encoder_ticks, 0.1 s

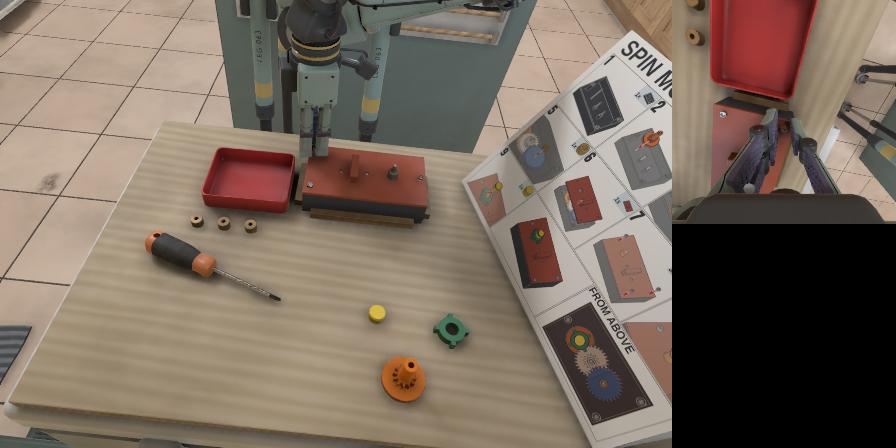R joints -86 112 62 132 55 94 -160, 518 57 82, 0 0 -100, -96 -30 0, 16. Torso joints 562. Base. Camera 1032 135 516, -63 -3 -78, -14 99 7
1071,3322,2750,3550,2675,3123,223,16,562,0,0,2048

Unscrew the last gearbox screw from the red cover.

1097,3292,2726,3534,2679,3169,379,19,562,0,0,2048
